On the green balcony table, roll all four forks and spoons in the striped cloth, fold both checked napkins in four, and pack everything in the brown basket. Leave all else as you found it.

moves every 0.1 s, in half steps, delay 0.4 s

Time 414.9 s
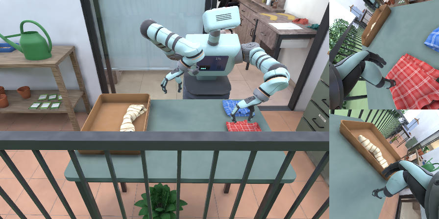C536 R513626465501600499400501500051t512507605i518571605m503570605e486568518 L582639424502599488600498499049t513492604i517430605m503430605e640615486

R534510511
hold
hold
hold
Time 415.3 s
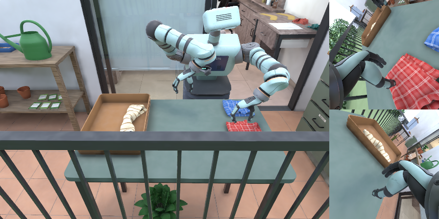C536 R527630469502600500400502500051t512507605i518571605m503570605e493569513 L582639424502599488600498499049t513492604i517430605m503430605e640615486

hold
hold
R498498501
R498498501
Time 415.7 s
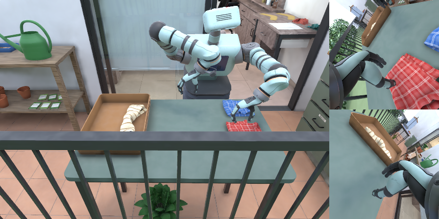C536 R529631470501600500400501501051t512507605i518571605m503570605e494569512 L582639424502599488600498499049t513492604i517430605m503430605e640615486

hold
hold
L493510500499500503500t500502500i500499500m500498500
L486524496500500504500i500498500m500497500
L484528496500500504500t500503500i500497500
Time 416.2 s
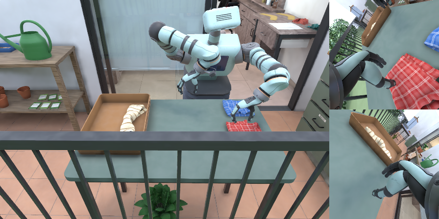C536 R529631470502600500400502501051t512507605i518571605m503570605e494569512 L582639424502599488600498499049t513492604i517430605m503430605e640615486

L484526496500500504500
L487524498500500504500t500502500i500498500m500498500
L490522499500502504500t500502500i500498500
L493518500501502506500t500503500i500498500m500498500
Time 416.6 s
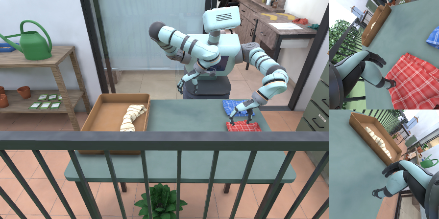C536 R529631470502600500400502501051t512507605i518571605m503570605e494569512 L580644422500599488600500499053t513493604i518428605m503427605e638618486

L497518502t500502500
L499518503499500503500
R501498502 L500516504
L500514504
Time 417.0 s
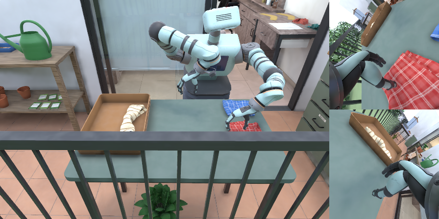C536 R529631470502600500400502501051t512507605i518571605m503570605e494569512 L577649421496599489600504498058t513496604i518425605m503426605e635621486

L502514503
L502510503
L500504504
L500500504
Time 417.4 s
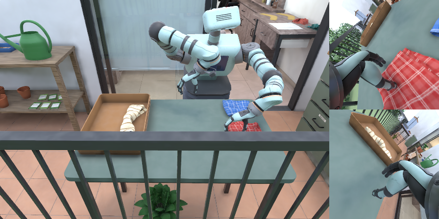C536 R529631469502600500400502501051t512507605i518571605m503570605e494569512 L577654421494599489600505498059t513497604i518425605m503425605e636624486

L499498505t500499500i500501500m500501500
L496498505
L493498504
L491498505t500498500i500501500
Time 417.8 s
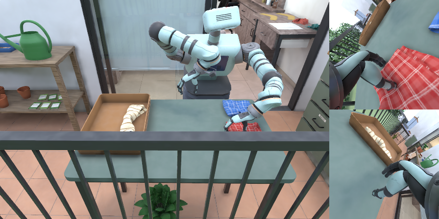C536 R529631470502600500400502501051t512507605i518571605m503570605e494569512 L577656421495599489600505498059t513497604i518425605m503425605e636625486

L490498506t500497500i500501500m500501500
L489498504t501494500i500504500m500502500
L487498505t501497500i500502500
L487498505t501494500i500504500m500502500
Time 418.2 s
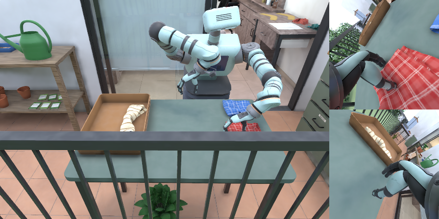C536 R529631470502600500400502501051t512507605i518571605m503570605e494569512 L576656421495599489600505498059t512497604i518426605m503426605e635625486

L484498505t500499500i500501500m500500501
L482498506t500499500i500499500m500501500
L482498506i500499500
hold
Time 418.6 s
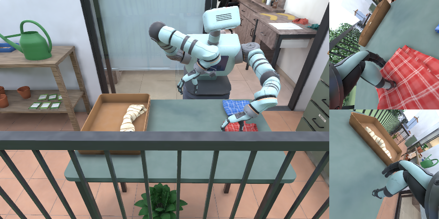C536 R529631470502600500400502501051t512507605i518571605m503570605e494569512 L573656421495599489600505498053t512494604i518429605m503428605e632625486

hold
Lt501498500
L500498504
hold
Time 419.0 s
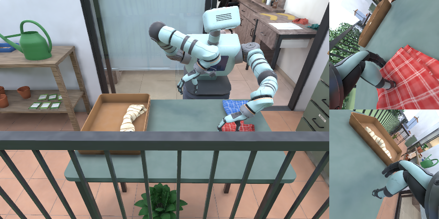C536 R529631470502600500400502501051t512507605i518571605m503570605e494569512 L569656422495599489600505498053t512494604i518429605m503428605e630624486

L499500505502504496500t501498501
L497502506507508492500
L496504505506508490500
L500504507506508490500t501496500i500502500m500502500
Lt500492500i500505500
L505502509t500499499i500503500e467486507
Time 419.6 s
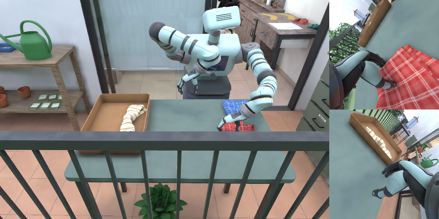C536 R529631470502600500400502501051t512507605i518571605m503570605e494569512 L569656422497600491600503496053t512494604i518429605m503428605e625621486

L508502507500502500500t500497499i500503500m500503500e488496503
L509502508t500490499i500508500m500504500e508506498
L510502506t501477497i500516498m500508499e517512497
L511502507t502467491i500524495m500512497e514510496
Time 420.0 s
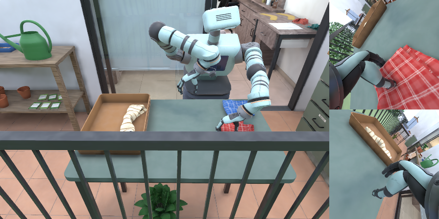C536 R529631470502600500400502501051t512507605i518571605m503570605e494569512 L569656422502600494600498491049t513491605i517430605m503430605e613615489

L509502508t502472491i500521495m500513497e508508498
L508498507t501486495i500512497
L507496508t500500501i500503500m500505500
L506496510t500503502i500503500m500502501
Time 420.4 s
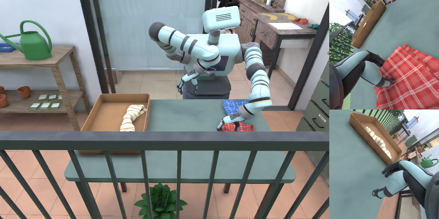C536 R529631470502600500400502501051t512507605i518571605m503570605e494570512 L570656422502600495600498490028t513478603i517440604m503436604e616616488

L508496509t500506503i500500501m500499502
L509498508t499510504i500495502m500497502
L508498509t499512504i500492503m500496502
L507498508t499509503i500494502m500499501
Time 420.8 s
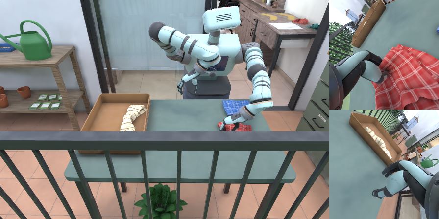C536 R529631470502600500400502501051t512507605i518571605m503570605e494569512 L571657421502600495600498490003t514464600i518450603m503447602e617616488

L507500508t500508502i500496501
L507500508t500506501i500497501
hold
hold
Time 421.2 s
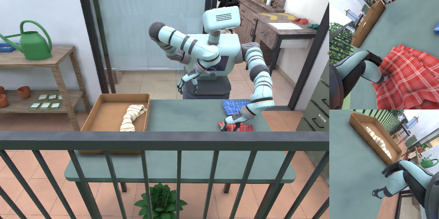C536 R529631470502600500400502501051t512507605i518571605m503570605e494569512 L572656421502600494600498491013t513472603i518447604m503444605e619617487

Li500499500
hold
Lt500498500i500502499m500502500
L505500509t501491498i500507498m500502499
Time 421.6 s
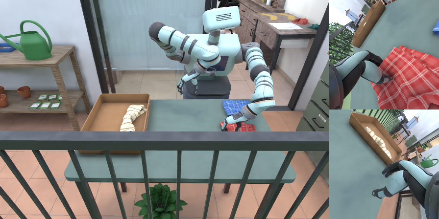C536 R529631470502600500400502501051t512507605i518571605m503570605e494569512 L573656421502600495600498491022t513478605i518444606m503445605e619617487

L507498508t502480494i499514496m500505498
L506496506t503472488i499518493m500508496
L502494508t503475488i499516493m500508497
L502494511i500514494m500507498
L506494510t503480490
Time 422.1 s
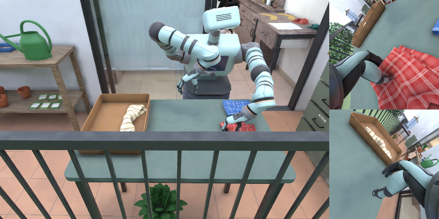C536 R529631469502600500400502501051t512507605i518571605m503570605e494569512 L573656421502600495600498491010t513471603i517450604m503447604e620617487

L505494509t503479489i500516493m501506498
Lt502478489
L503496510i496516493m501508497
L503496510t501476488i493513495
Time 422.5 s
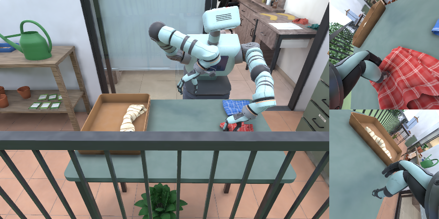C536 R529631470502600500400502501051t512507605i518571605m503570605e494569512 L573655421502600495600498491001t514465602i518452603m503452603e620617487

Li494514494
Li496517492m500509496
L502496508t503476487i493515493m500510496
Li494515493
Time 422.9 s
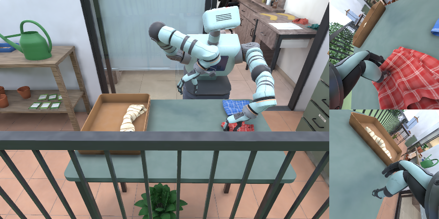C536 R529631470502600500400502501051t512507605i518571605m503570605e494569512 L574655421502600495600498491000t513465602i521454604m504452604e620617487

L502496511i498518491
Lt508478489m501512495
L504496507
Li498518491
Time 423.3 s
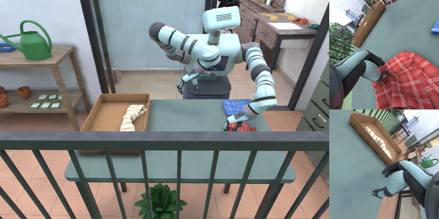C536 R529631470502600500400502501051t512507605i518571605m503570605e494569512 L574655421502600495600498491000t509462601i517454604m503450605e619616487

L502496511t508478488i498519491
Lt508477488m500512494
hold
Lm501512494
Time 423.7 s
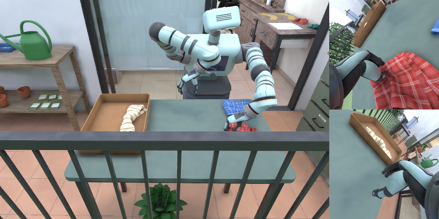C536 R529631469502600500400502501051t512507605i518571605m503570605e494569512 L574655421502600495600498491000t509462601i518455604m504451606e619616487

Li497518490m502513494
Lt508477487
hold
Lt508477487
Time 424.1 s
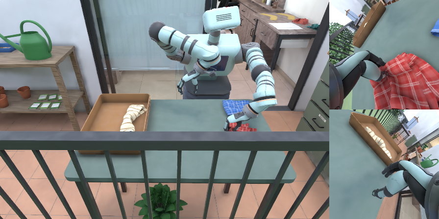C536 R529631469502600500400502501051t512507605i518571605m503570605e494569512 L574654421502600495600498491000t508462602i519456605m503451606e620616487

hold
hold
hold
hold
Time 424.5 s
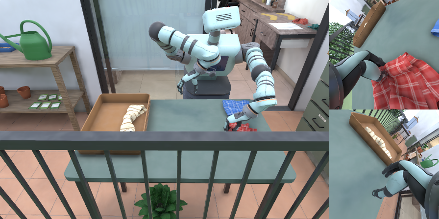C536 R529631470502600500400502501051t512507605i518571605m503570605e494569512 L574654421502600495600498491000t508461601i519457604m505450606e620616487

L505490509
L508480509
L508476509
L508476509
L509476508499496498500
L510476510500490500500
L512476509498490501500
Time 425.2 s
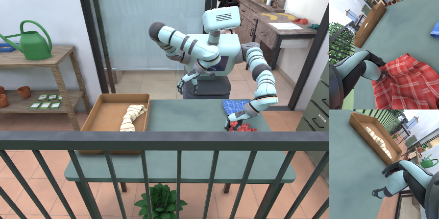C536 R529631469502600500400502501051t512507605i518571605m503570605e494569512 L575652421502600495600498491000t508461601i519457604m505450606e621615487

L514476508498490501500
L513474506501490502500
L513474506501490502500
L513474506500490500500
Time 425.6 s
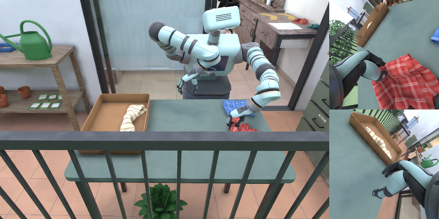C536 R529631469502600500400502501051t512507605i518571605m503570605e494569512 L576647422503600494600497496000t508461601i519457604m505450606e628615486

L513476506500490500500
L508484507
hold
hold
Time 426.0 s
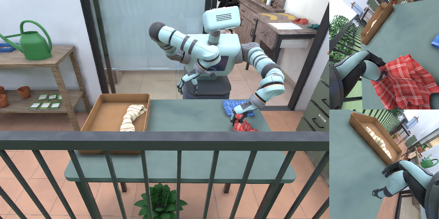C536 R529631470502600500400502501051t512507605i518571605m503570605e494569512 L579642422503600494600498504000t508461601i519457604m505450606e633614486

hold
hold
R504496502 L503494505
R525496504 L506482503500496500500
R550498506499502498500m500501500 L509470504500492500500
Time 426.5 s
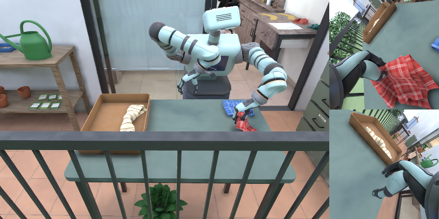C536 R529631469502600500400502501051t512507605i518571605m503570605e494569512 L580640422502600495600498506000t508461601i519457604m505450606e635614486

R561500506 L512466505501490502500
R560500505500502500500 L511466503501492502500
R556500505 L511468503500492500500
R553502504500502500500i500501500 L509470504500490500500
R551502505 L509472504500490500500
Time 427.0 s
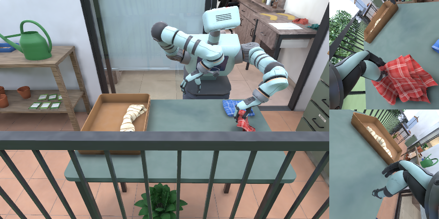C536 R535631470502600500400502502051t512507605i518571605m503571605e498569511 L581637422503600495600498509000t508462601i519457604m505450606e636613486

R551502505499502498500 L510474506498492501500
R550504503 L510476506498492501500
R551506501e547522485 L511478503500490500500
R552508502 L510478501501490502500
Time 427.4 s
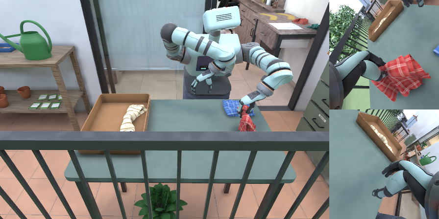C536 R549632470501600500400501503051t512507605i518571605m503571605e512571507 L584630422502600496598498517000t508462601i519457604m505450606e638609487

R552512502 L510478501501490502500
R550514503 L511478503500488500500
R548514503 L511480503500488500500
R542516501 L510482501500490500500
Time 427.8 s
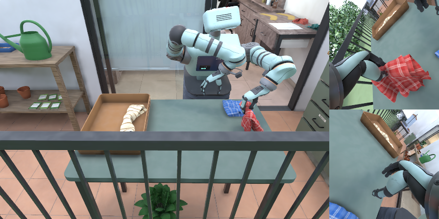C536 R559633470502600500400502504052t512507605i518572605m503571605e520573505 L586626422502600495597499523000t508462601i519457604m505450606e640607487

R536518502 L510482501501490502500
R527518503 L510484501501490502500
R520516502 L510484501500490500500
R510516501 L510486501500490500500
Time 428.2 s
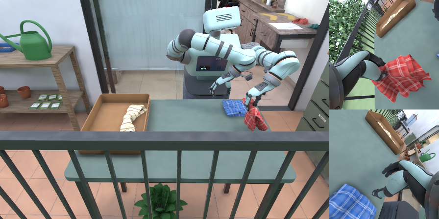C536 R572638470502600500400502504052t512507605i518572605m503571605e533578504 L589621422502600496595499532000t508462601i519457604m505450606e643605488

R505516501 L510488501500490500500
R504516502
R501516502
R499516503
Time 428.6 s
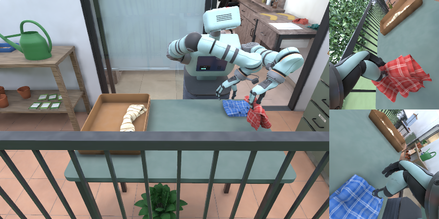C536 R578642470502600500400502504052t512507605i518572605m503571605e538581503 L591618421501600497592500540000t508461601i519457604m505450606e645603488

R499514503
R499508503
hold
R497498502
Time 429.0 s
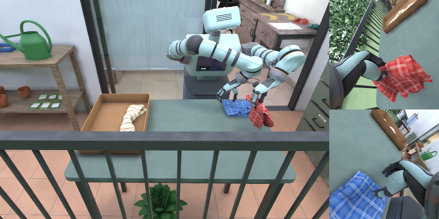C536 R579646470502600500400502504052t512507605i518572605m503571605e538584502 L592618421501600497590500543000t508461601i519457604m505450606e645603488

hold
hold
hold
L498496504
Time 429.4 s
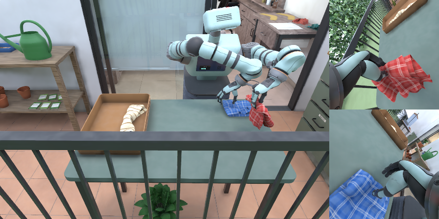C536 R579648470502600500400502504052t512507605i518572605m503571605e538585501 L592618421501600497590500543000t508461601i519457604m505450606e645603488

R497496502 L495496503
hold
L498498504
R498498504
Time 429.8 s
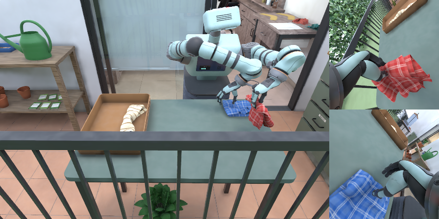C536 R579648470502600500400502504052t512507605i518572605m503571605e538585501 L592618421501600497590500543000t508461601i519457604m505450606e645603488

hold
hold
hold
hold
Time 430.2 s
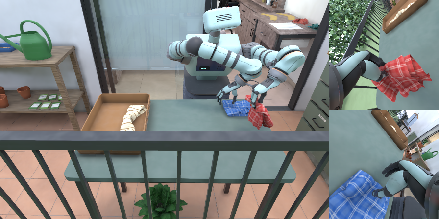C536 R579648470502600500400502504052t512507605i518572605m503571605e538585501 L592618420502600497590500543000t508461601i519457604m505450606e645603488

hold
R499508503
R500518504
R500520504501502502500
R500518504
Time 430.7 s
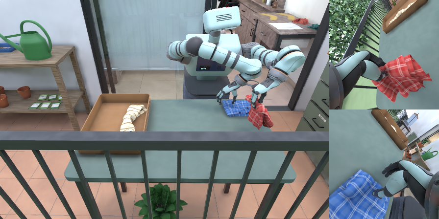C536 R579648470502600500400502504052t512507605i518572605m503571605e538585501 L592618420502600497590500543000t508461601i519457604m505450606e645603488

R500516504
R500512504
R499510503
R497508502
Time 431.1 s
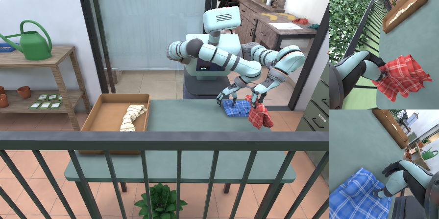C536 R579653471501600500400501505052t512507605i518572605m503571605e539588500 L592618420502600497590500543000t508461601i519457604m505450606e645603488

R497506502
R499502503t500502500i500498500m500498500
Rt501505500i500496500
R501502502501500502500t501512499i500492500m500496500
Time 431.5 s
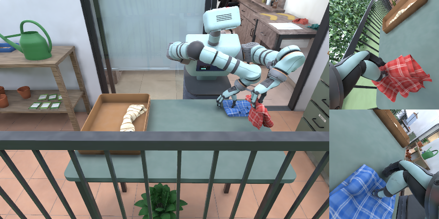C536 R580656471501600500400501505052t512507605i518572605m503571605e539590499 L592618420501600497590500543000t508461601i519457604m505450606e645603488

R504502502t501519498i500488499m500493499
R504502502t501519497i500489499m500492499
R501502502t501518497i500490498m500491499
R501502502t500494501i500503501m500499501
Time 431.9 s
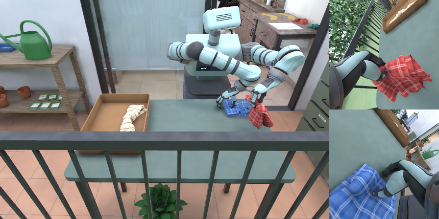C536 R580656471501600500400501505049t512508605i518569605m503571605e540590499 L592618421502600497590500543000t508461601i519457604m505450606e645603488

R501500502t500489502i500506501
R502500503m500501501
R504502502t500490502i500504501
R504502502t500496501i500499500m500497500
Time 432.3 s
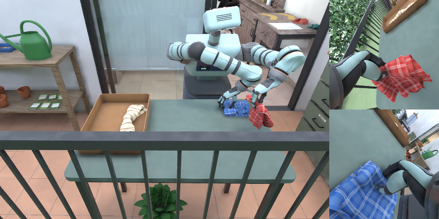C536 R581657471501600500400501505020t513527602i518557604m503561604e541591500 L592618420501600497590500543000t508461601i519457604m505450606e645603488

R504502502t500503500i500497500m500499500
R505502501t501513498i500491498m500496499
Rt501520495i499486497m500494498
R501502502t502519494i499487497m500493498
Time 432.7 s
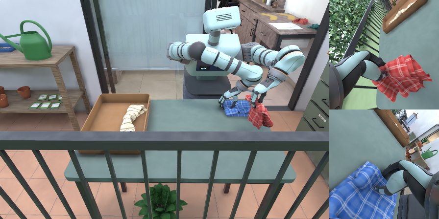C536 R582656471501600500400501505033t513518604i518563606m503563605e542591500 L592618421502600497590500543000t508461601i519457604m505450606e645603488

R501500502t501515495i500490497m500493498
R504498502i500493498m500495499
Rt501507498i500493498m500496499
R502496503t501508498m500496500
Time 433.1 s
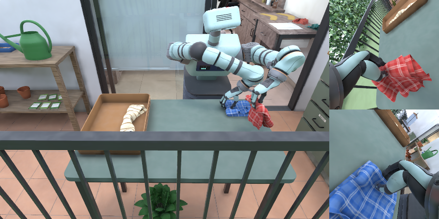C536 R583657471501600500400501505011t513531602i517553603m503557604e543591500 L592618420501600497590500543000t508461601i519457604m505450606e645603488

R503496501t501508497i500492498m500496500
R501498502t501509496i500491497m500496499e501512497
R501498502t501510496i500490497m500495499e501516495
Re501516495
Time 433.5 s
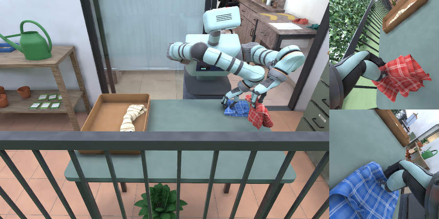C536 R584657471501600500400501505002t514537600i517550603m503552603e544591501 L592618420501600497590500543000t508461601i519457604m505450606e645603488

R499498503i499490497
Rt501510496
Rt501508497i499491497
R499498503t501511496i499489496m501495499
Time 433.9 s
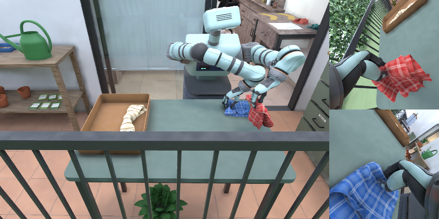C536 R585657470501600500400501505001t514537601i518550604m503550604e544593500 L592618420502600497590500543000t508461601i519457604m505450606e645603488

hold
R499498503
Rt501510496i500490496
Rt501508497i500491497m500496499
Rt500507498i500492498m500497499
Rt500506498i500493498
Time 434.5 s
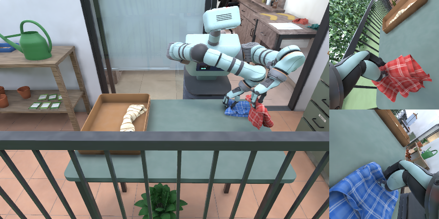C536 R585656471501600500400501505001t514536602i518549605m504549605e544593500 L592618420502600497590500543000t508461601i519457604m505450606e645603488

Rt501509497i500491497m500496499
R497498502
R497496502499500498500t501513495i499488496m500495498
hold
R497492502t501512495
R498488504t500510496i499490496
R499486503t500508497i499491497
R499482503t500507498i500492498m500496499
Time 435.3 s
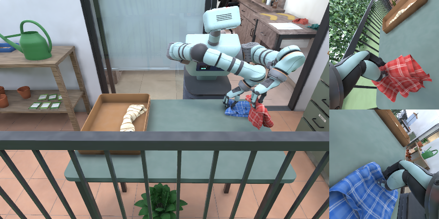C536 R585656470501600500400501505000t514536603i518549605m504549605e544593500 L592618420501600497590500543000t508461601i519457604m505450606e645603488

R499478503t500506498i500493498m500497499
R499476503t500505498
R499476503498496501500t500503499i500495498
R500474500498492501500t500502500i500497499m500498500
